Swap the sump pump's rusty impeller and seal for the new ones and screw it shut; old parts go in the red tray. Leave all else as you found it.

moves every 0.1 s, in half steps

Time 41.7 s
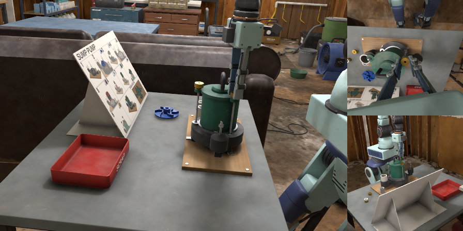C524 R544568461501600500521500402025e610443442

hold
R500500500501450501500
R500500500501400501500
R500500500500382500500
R499500501500384500500
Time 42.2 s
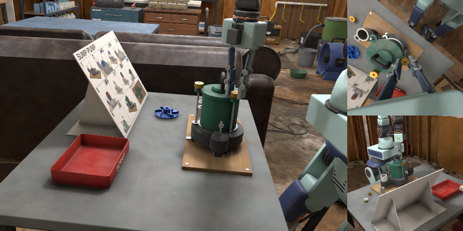C524 R544568461500600500578499438025e610443442

R499500501501382501500
R499500501501380501500
R499500501501380501500
R499500501501382501500
R499500501501380501500
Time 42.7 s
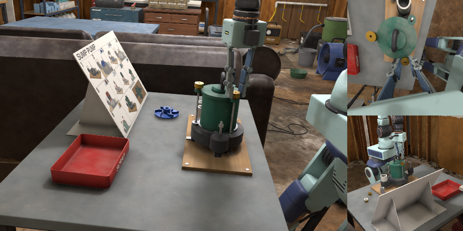C524 R544568461501600500590500543025e610443442

R499500501501382501500
R499500501501382501500
R499500501501382501500
R499500501500382500500
R499500501500380500500
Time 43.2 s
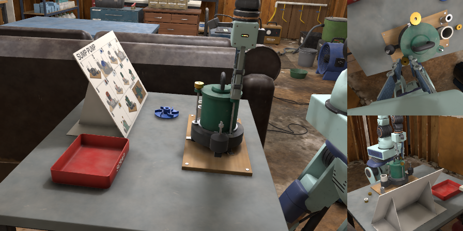C524 R544568461501600500502500600025e610443443

R499500501501382501500
R499500501501382501500
R499500501501380501500
R499498501501380501500
R499498501501380501500
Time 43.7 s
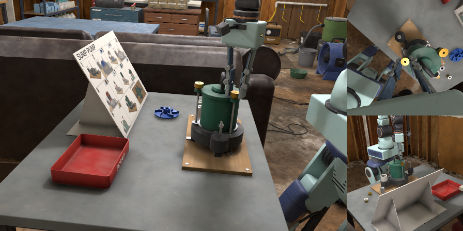C524 R544568461501600499412501547025e610443443

R500498500501382501500
R500498500501382501500
R500498500501382501500
R500498500501380501500
R500498500501390501510
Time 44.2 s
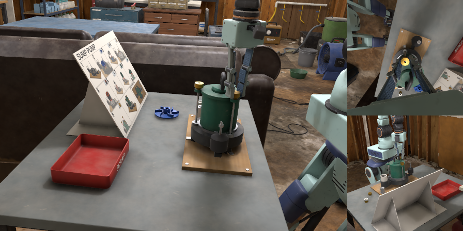C524 R544568461501600500418500442025e610443443

R500498500500430500509
R500500500500474500500
hold
R501500501500508500500
R500500500500550500500
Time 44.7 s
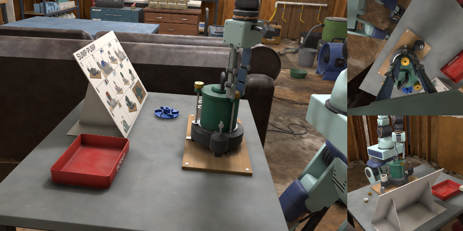C524 R544568461501600500427500431034e610443443

R500500500500594500500
R500500500500614500500
R500500500499618501500
R500500500499620501500
R500500500500616500500
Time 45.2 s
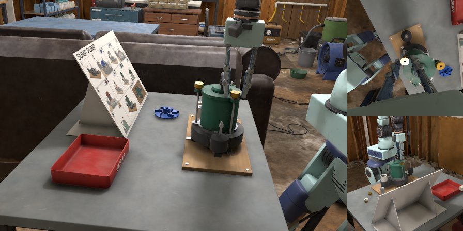C524 R544568461500600500405500530034e610443443

R500500500500616500500
R500500500500620500500
R500500500499618499500
R500500500499620499500
R500500500500618500500
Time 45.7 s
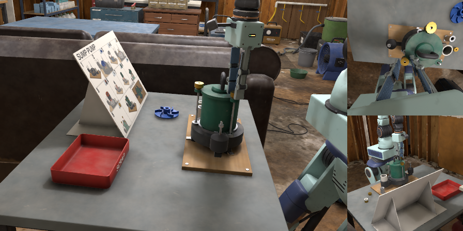C524 R544568461501600500484500599034e610443443

R500500500500618500500
R500500500499618501500
R500500500499620501500
R501500499500618500500
R500500500500618500500
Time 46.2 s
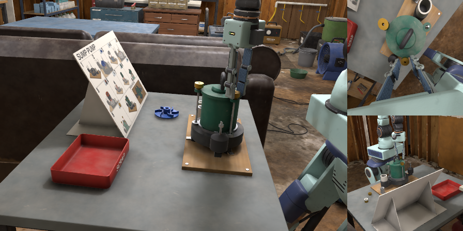C524 R544568461500600500581500558034e610443442

R500500500500618500500
R500500500500618500500
R500500500499620501500
R500500500499618501500
R500500500500616500500
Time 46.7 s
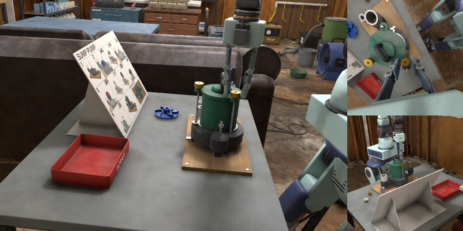C524 R544568461500600500588500453034e610443442

R500500500500618500500
R500500500500618500500
R500500500499612501480
R500500500499570501500
R500500500500524500500
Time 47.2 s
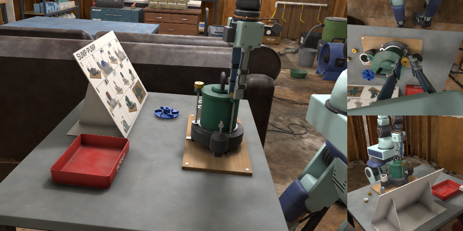C524 R544568461500600500522500402026e611443442

hold
hold
hold
R499500501500492500500
R499500501500450500500
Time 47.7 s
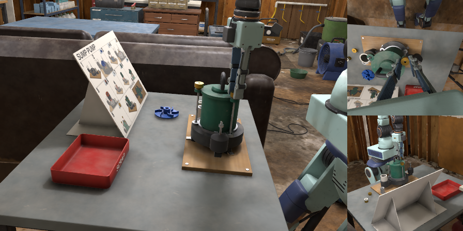C524 R544568461500600500528500404025e610443442

R499500501500406500500
R499500501500384500500
R499500501500380500500
R499500501500380500500
R499500501501380501500
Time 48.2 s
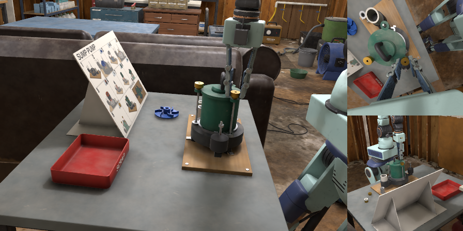C524 R544568461500600499597500478025e610443442

R499500501501382501500
R499500501501380501500
R499500501501382501500
R499500501501382501500
R499500501501382501500
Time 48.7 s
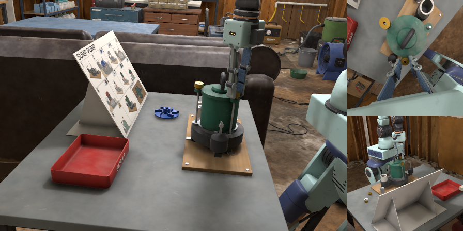C524 R544568461500600500563500577025e610443442

R499500501501380501500
R499498501501382501500
R499498501501380501500
R499498501501382501500
R499498501503380500500
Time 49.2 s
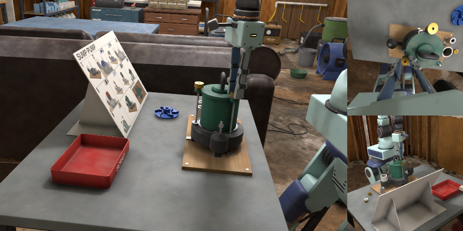C524 R544568461500600499459501591025e610443443

R499498501503380500500
R499498501501382501500
R499498501501382501500
R500498500501380501500
R500498500501380501500
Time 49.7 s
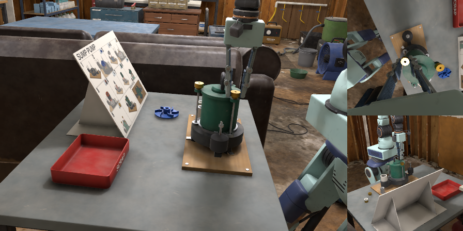C524 R544568461501600499400501504025e610443443

R500498500501380501500
R500498500501382501500
R500498500501392501510
R499498501500430500508
R500500500500476500500
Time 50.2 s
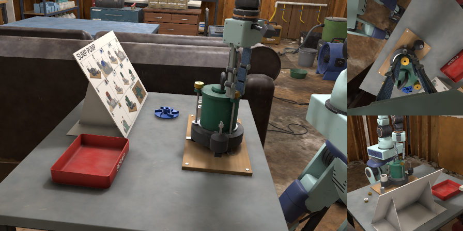C524 R544567461501600500432500427033e610443443

hold
hold
hold
hold
R500500500500550500500
R500500500499598501500
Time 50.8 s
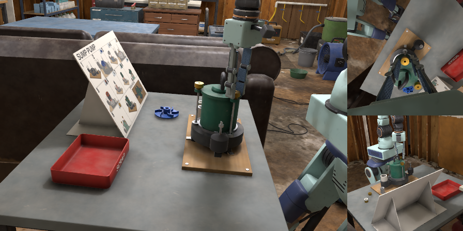C524 R544568461500600500423500436033e610443443

R500500500499618501500
R500500500500620500500
R500500500500618500500
R500500500500616500500
R501500501499618499500
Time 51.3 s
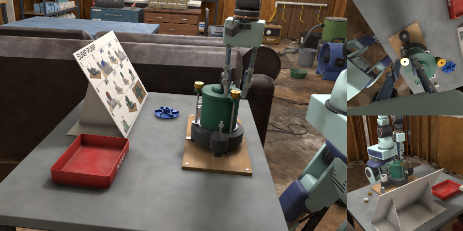C524 R544568461500600500409500540033e611443442

R500500500497618500500
R500500500499618501500
R500500500500618500500
R500500500500618500500
R500500500500618500500
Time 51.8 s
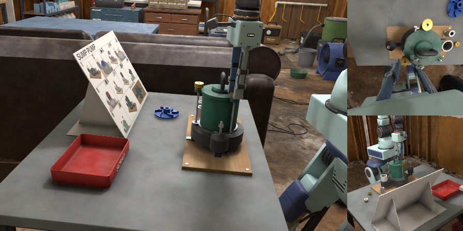C524 R544568461500600500495500600033e611443442

R500500500500620500500
R500500500500618500500
R500500500499620501500
R500500500499618501500
R500500500497618500500
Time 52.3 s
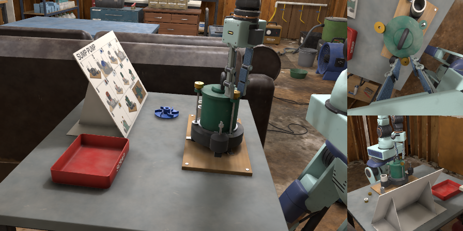C524 R544568461500600500587500549033e611443442

R500500500499618499500
R500500500500618500500
R500500500500620500500
R500500500500620500500
R500500500500620500500
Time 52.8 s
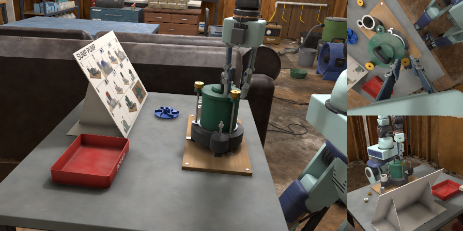C524 R544568461500600500582500443033e610443442

R500500500500618500500
R500500500499608501481
R500500500500570500500
R500500500500526500500
hold
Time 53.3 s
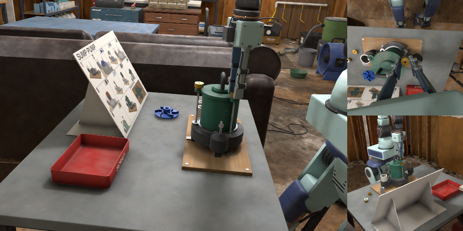C524 R544568461500600500521500402026e610443442

hold
hold
R499500501500490500500
R499500501500450500500
R499500501500406500500
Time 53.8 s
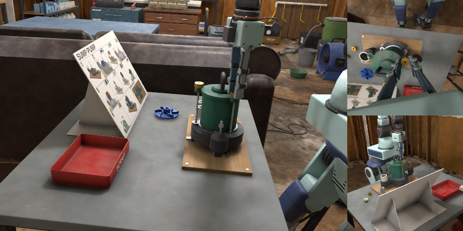C524 R544568461500600500535500406025e610443442

R499500501501384501500
R499500501501380501500
R499500501501382501500
R499500501501380501500
R500500500501380501500
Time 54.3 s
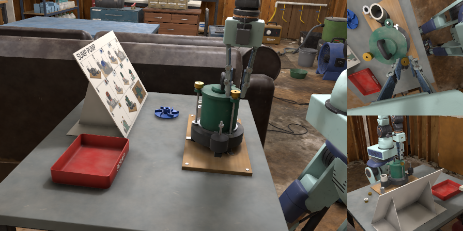C524 R544568461501600499599499489025e610443442

R500500500501382501500
R500500500501384501500
R500498500501380501500
R500498500500380500500
R500498500500382500500
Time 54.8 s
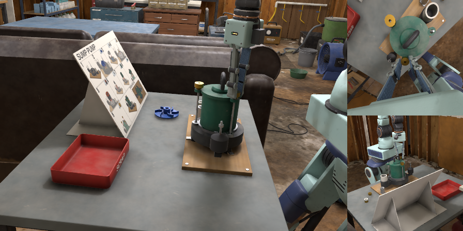C524 R544568461500600500553500585025e610443442

R500498500500384500500
R500498500500384500500
R500498500500382500500
R500498500500378500500
R500498500501382501500
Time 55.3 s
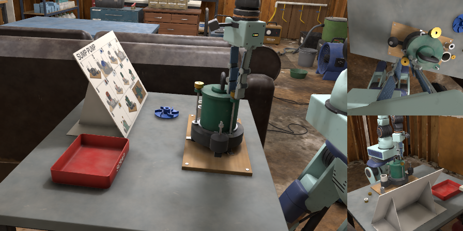C524 R544568461500600500448501586025e610443442

R500498500501384501500
R499498501501382501500
R499498501501382501500
R499498501501382501500
R499498501501382501500
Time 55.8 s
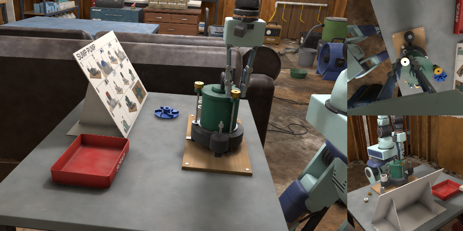C524 R544568461501600499400501493025e610443443

R499498501501380501500
R499498501501390501510
R499498501501432501508
R499498501501474501500
hold
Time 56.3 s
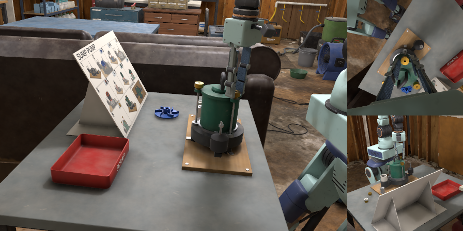C524 R544567461500600500432500426034e611443443

R501502499500508500500
R501502499500550500500
R501500501500594500500
R501500501499614501500
R500500500499618501500
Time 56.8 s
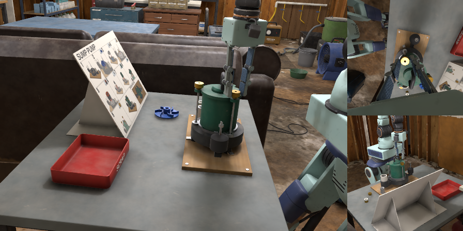C524 R544567461500600500403500475034e611443443

R500500500500618500500
R500500500499618499500
R500500500499620499500
R500500500500620500500
R500500500500620500500
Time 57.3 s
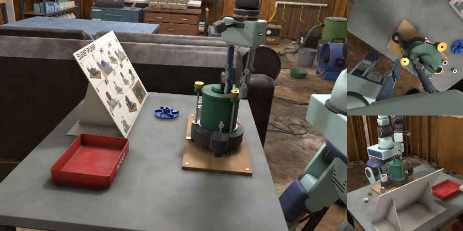C524 R544567461500600500435500576034e611443442

R500500500500618500500
R500500500500616500500
R500500500499618501500
R500500500499618501500
R500500500500620500500
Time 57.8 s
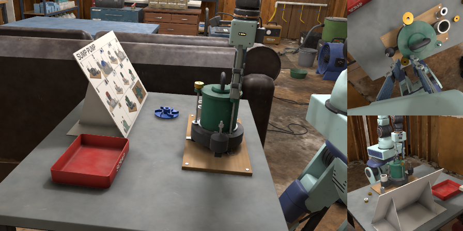C524 R544567461500600500538500593034e611443442

R500500500500620500500
R500500500499620501500
R500500500499618501500
R500500500499620499500
R500500500499620499500
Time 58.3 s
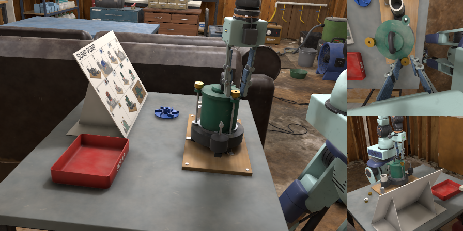C524 R544567461500600500600500507034e610443442

R500500500500620500500
R501500499500620500500
R500500500500616500500
R500500500500620500500
R500500500500610500481
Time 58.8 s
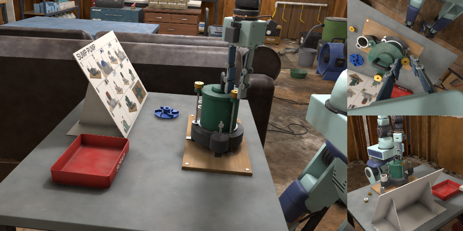C524 R544567461501600500550500413034e610443442

R500500500500568500500
R500500500500524500500
hold
hold
hold
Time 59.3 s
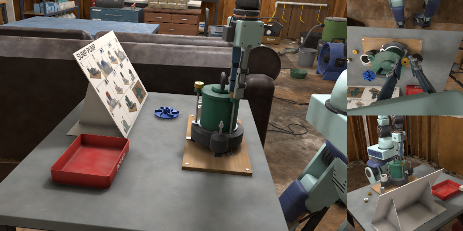C524 R544567461501600500522500402026e610443442

hold
hold
R499500501501450501500
R499498501501402501500
R499498501500384500500
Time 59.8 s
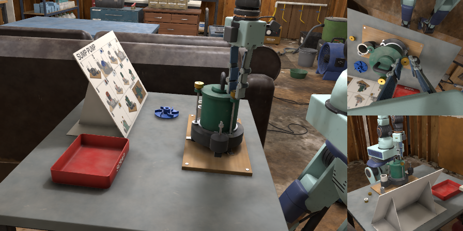C524 R544567461501600500555500416025e610443442

R499498501501384501500
R499498501501380501500
R499498501500380500500
R500498500500380500500
R500498500501382501500
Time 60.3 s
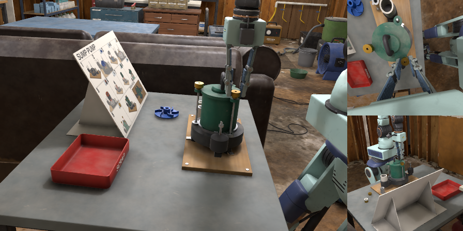C524 R544567461501600500599500511025e611443442

R500498500501382501500
R500498500500382500500
R500498500500382500500
R500498500500380500500
R500498500500382500500
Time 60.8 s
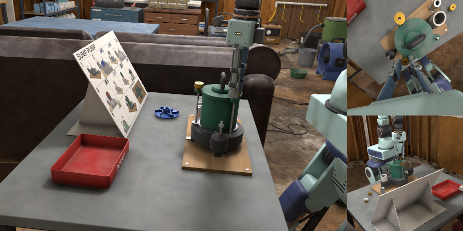C524 R544567461500600500535500594025e611443442

R500498500501380501500
R500498500501382501500
R501498501500384500500
R501498501501380499500
R501498501503380500500
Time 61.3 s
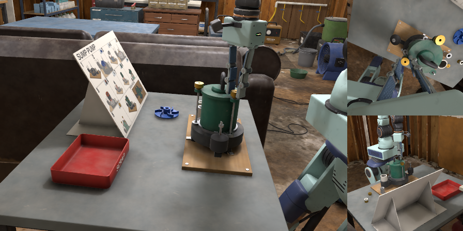C524 R544567461500600500432501573025e611443442

R500498503501380501500
R500498503501380501500
R500498503501380501500
R499498501501382501500
R499498501501382501500
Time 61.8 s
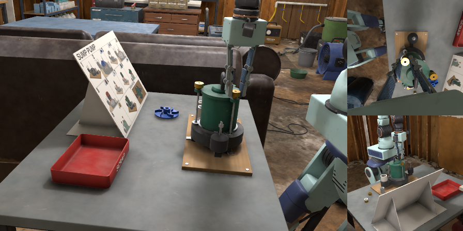C524 R544567461501600499404500471025e610443443

R499498501501390501510
R499498501501430501508
R499498501501474501500
hold
R501500499500508500500
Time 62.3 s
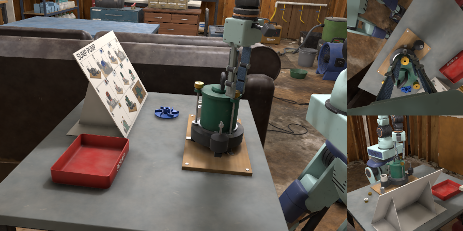C524 R544567461500600500433500426034e611443443

R501500499500550500500
R501500501500594500500
R501502501500614500500
R500502500499616501500
R499500499499620501500
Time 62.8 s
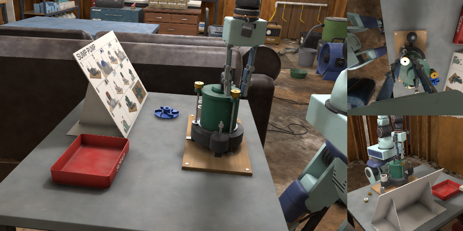C524 R544567461500600500400500497034e611443442

R500498500500620500500
R500500500499618499500
R500500500499618499500
R500500500500620500500
R500500500500616500500
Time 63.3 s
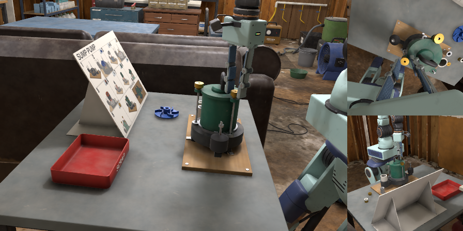C524 R544567461500600500453500588034e611443442

R500500500500618500500
R500500500500618500500
R500500500499620501500
R500500500499618501500
R500500500500618500500
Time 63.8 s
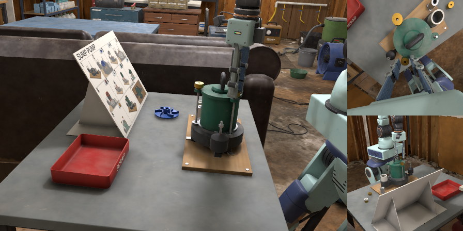C524 R544567461500600500558500581034e611443442

R500500500500618500500
R500500500500618500500
R500500500499618501500
R500500500499616501500
R500500500500616500500
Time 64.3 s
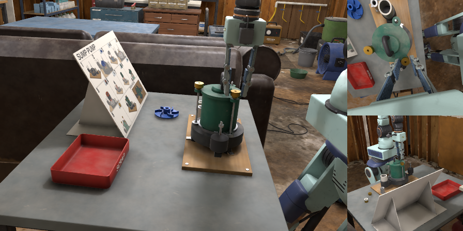C524 R544567461500600500599500485034e611443442

R500500500500620500500
R500500500499618501500
R500500500499620501500
R500500500500610500481
R500500500500568500500
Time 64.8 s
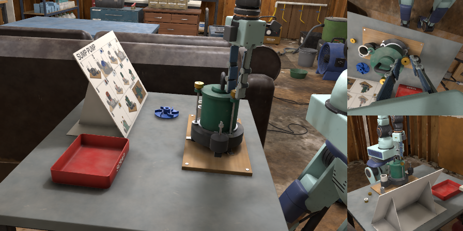C524 R544567461500600500532500405031e611443442

hold
R499500501500504500500
hold
hold
R499500501500490500500
